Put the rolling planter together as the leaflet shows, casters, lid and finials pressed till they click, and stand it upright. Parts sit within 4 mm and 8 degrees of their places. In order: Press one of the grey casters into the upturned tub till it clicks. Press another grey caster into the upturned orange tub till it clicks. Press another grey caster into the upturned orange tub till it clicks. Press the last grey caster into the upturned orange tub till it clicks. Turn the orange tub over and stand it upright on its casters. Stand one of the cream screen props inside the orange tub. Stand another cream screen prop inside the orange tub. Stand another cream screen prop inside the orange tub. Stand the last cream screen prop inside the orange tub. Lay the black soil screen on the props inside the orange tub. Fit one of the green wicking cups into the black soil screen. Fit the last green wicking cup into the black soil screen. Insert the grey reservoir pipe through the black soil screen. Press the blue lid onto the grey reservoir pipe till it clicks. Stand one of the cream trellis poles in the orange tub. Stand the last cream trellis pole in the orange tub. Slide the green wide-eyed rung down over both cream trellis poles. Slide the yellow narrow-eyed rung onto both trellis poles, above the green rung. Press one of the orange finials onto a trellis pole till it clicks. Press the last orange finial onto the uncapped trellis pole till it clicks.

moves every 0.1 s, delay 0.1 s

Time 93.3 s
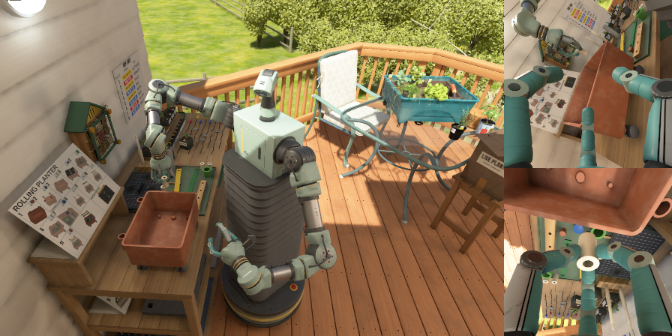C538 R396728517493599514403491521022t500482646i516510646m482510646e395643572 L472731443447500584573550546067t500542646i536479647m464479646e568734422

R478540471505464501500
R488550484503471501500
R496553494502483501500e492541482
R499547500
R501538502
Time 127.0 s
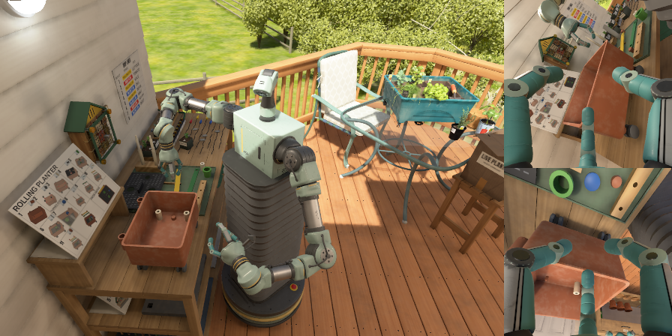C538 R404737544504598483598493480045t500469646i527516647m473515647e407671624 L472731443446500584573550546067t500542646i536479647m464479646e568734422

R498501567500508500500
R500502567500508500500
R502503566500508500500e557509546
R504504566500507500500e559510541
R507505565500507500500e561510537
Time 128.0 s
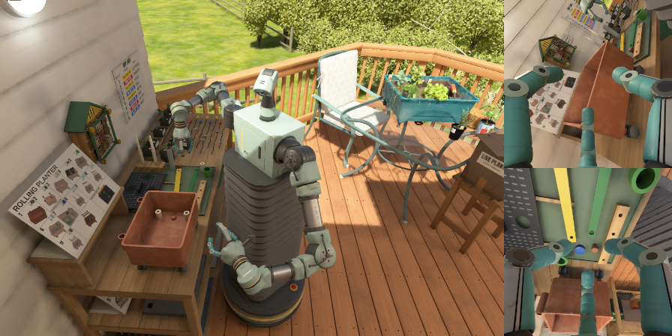C538 R409743601500598481590492458045t500469646i527516647m473515647e460677659 L472731443447500584573550546067t500542646i536479647m464479646e568734422

R523521558500508500500e556502509
R524527555500507500500e550505505
R524533550499507499500e543510502
R523541542499507500500e537514500
R522547533499508500500e529519498
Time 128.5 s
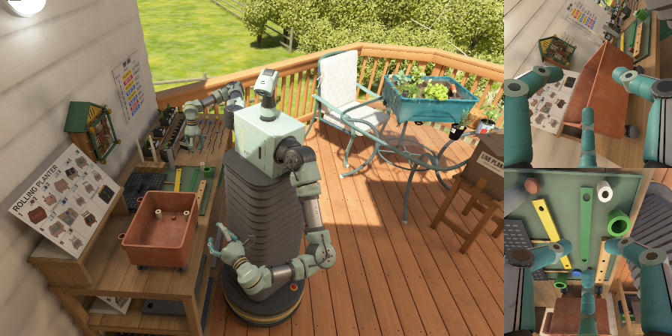C538 R417754622499598480585490449045t500469646i527516647m473515647e479678662 L472731443446500584573550546067t500542646i536479647m464479646e568734422

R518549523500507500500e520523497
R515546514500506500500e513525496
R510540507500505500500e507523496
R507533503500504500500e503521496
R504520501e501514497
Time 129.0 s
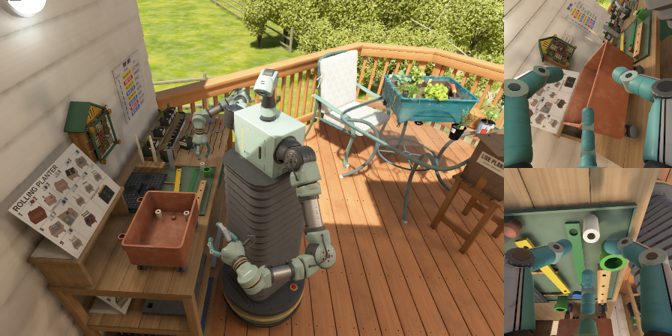C538 R424774630497598479580490441045t500469646i527516647m473515647e487688661 L472731443446500584573550546067t500542646i536479647m464479646e568735422

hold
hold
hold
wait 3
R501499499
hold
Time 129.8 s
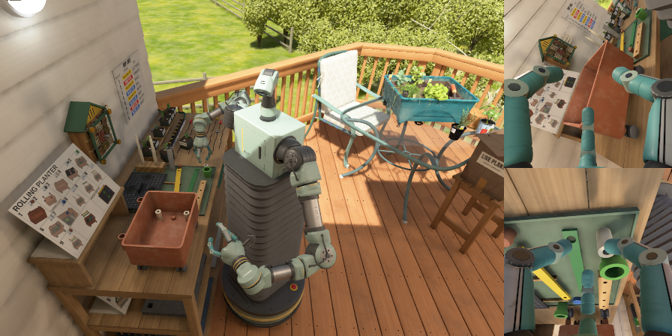C538 R424778630497598479579490440045t500469646i527516647m473515647e488691660 L472731443446500584573550546067t500542646i536479647m464479646e568734422

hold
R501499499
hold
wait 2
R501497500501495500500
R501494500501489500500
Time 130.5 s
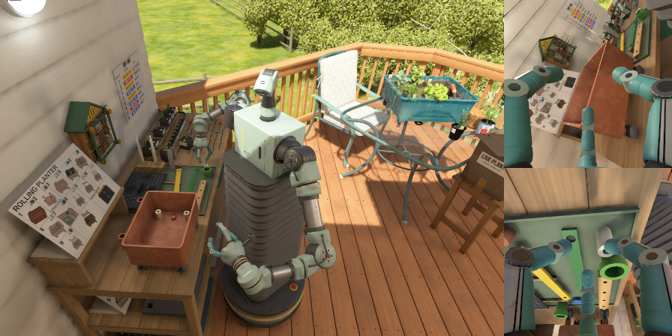C538 R424778630497598479580490441045t500469646i527516647m473515647e487691660 L472731443446500584573550546067t500542646i536479647m464479646e568734422

R501492500502482501500
R502491499502477501500
R503490498503472501500e484482503
R505490497503467500500e483481503
R507491495502464500500e481481502
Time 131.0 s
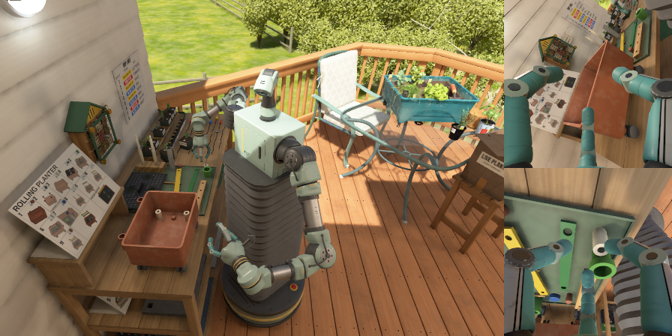C538 R425775629502598482594492467045t500469646i527516647m473515647e483685661 L472731443446500584573550546067t500542646i536479647m464479646e568734422

R509494493501463500500
R511497492500463500500
R511500492500463499500
R510504493500463498500
R507507495499464498500e475491498
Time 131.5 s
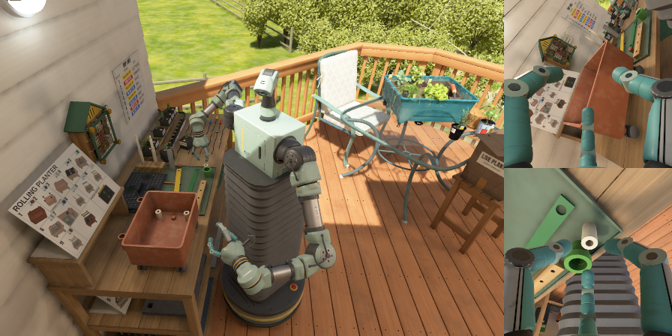C538 R429774627511599488597492522045t500469646i527516647m473515647e475677662 L472731443446500584573550546067t500542646i536479647m464479646e568734422

R505508496498468498500
R503508498498472498500
R502507499499477499500
R501505500499482499500
R501503500499489499500
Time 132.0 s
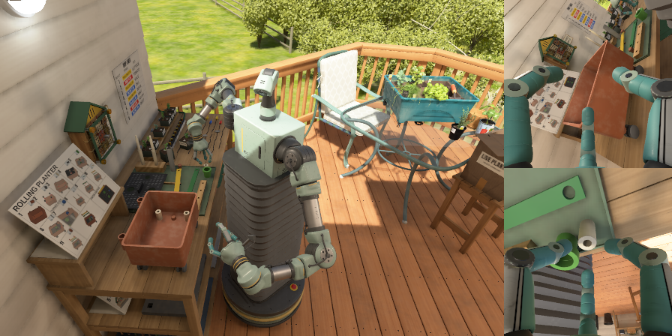C538 R430778625519598493576490564045t500469646i527516647m473515647e463674660 L472731443446500584573550546067t500542646i536479647m464479646e568734422

hold
R501499500
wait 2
R502506500
R502513499500499500500e496510499
R502518498e493513498
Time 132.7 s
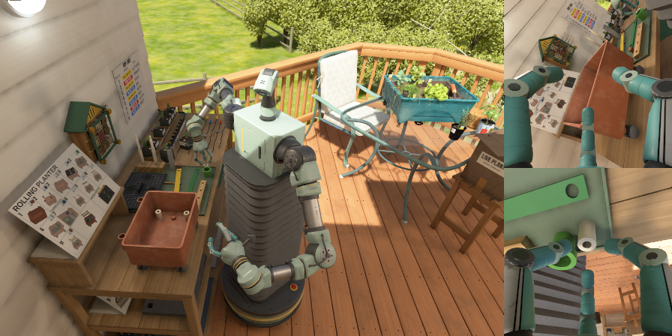C538 R430779625520598493573490567045t500469646i527516647m473515647e461675660 L472731443446500584573550546067t500542646i536479647m464479646e568734422

R502519499t500504500i496498500m504498500e493512498
R501514499i495497500e493508498
R501510500t500504500m504498500e493504498
Rt500504500i495497500m504498500e497503499
Rt500504500i495497500m504498500
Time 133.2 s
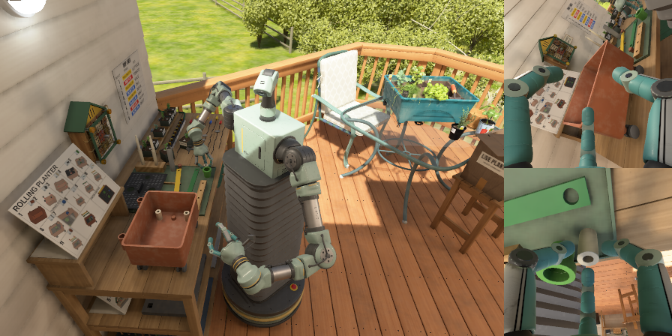C538 R431786625520598493573489568036t500474646i523513647m477513647e458678659 L472731443446500584573550546067t500542646i536479647m464479646e568734422

Rt500504500i495497500m504498500
Rt500504500i495497500m504497500
Rt500504500i495497500m504497500
Rt500502500i499499500m504497500
Rt500502499i496498498m503499498
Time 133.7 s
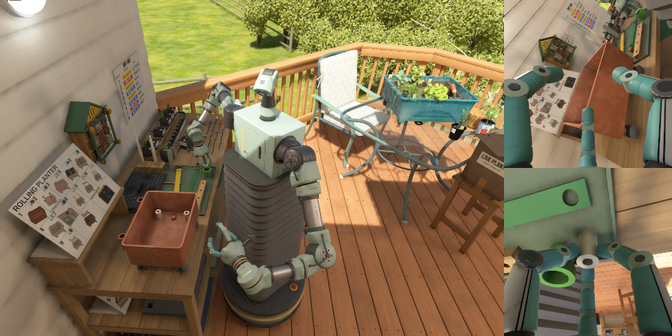C538 R431786625520598493573490568025t500479647i517510648m482510647e458679659 L472731443446500584573550546067t500542646i536479647m464479646e568734422

Rt500505497i492495495m507496496
Rt500506497i491495495m508496496
Ri492495496m507496497
R501496500
R501491500
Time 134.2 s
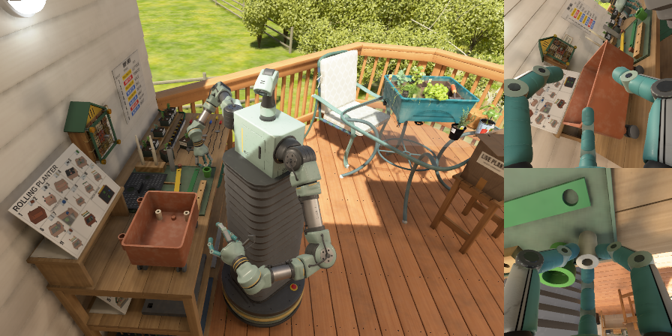C538 R431786625520598493573490568023t500480646i516509646m483509646e458678659 L472731443446500584573550546067t500542646i536479647m464479646e568734422

R501483500501502501500m507497497
R500473500501504501500
R498462500501508501500
R495452498502512501500e520481505 Le499501500
R492444494502515501500e520480503
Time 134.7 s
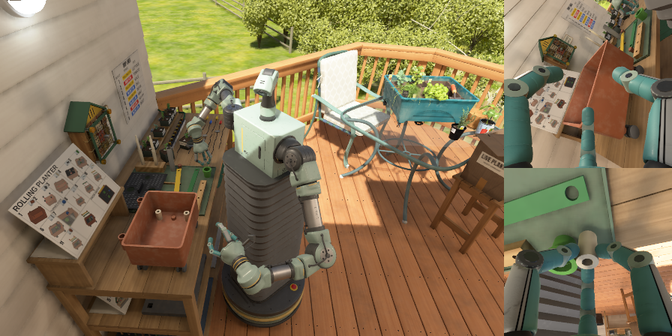C538 R430778625519598493576490564023t500480646i516509646m483509646e462674660 L472731444446500584573550546067t500542646i536479647m464479646e568734422

R487439489502516502500t500507497i491495495m509496496e516483502
R483438482502517502500t500508497i490494495m510495495e508485501
R480440474502518501500i489494495e496490499
R478446466502518501500
R476453458502518501500
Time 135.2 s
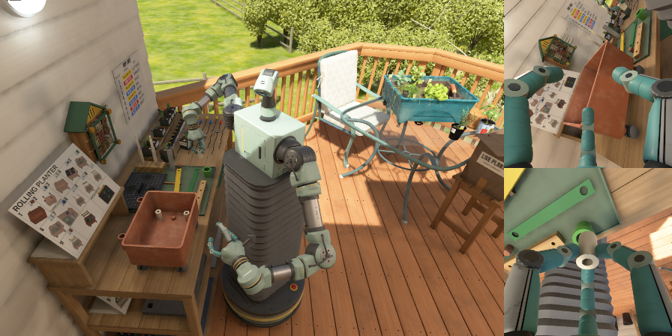C538 R423751618514599492590490542022t500480646i516509646m483509646e466666661 L472731443446500584573550546067t500542646i536479647m464479646e568735422

R475460450502519501500
R474467445501519501500
R476473441501519502500e445513483
R477478439501519502500t500505498i492495496m506497497
R480481437501519502500
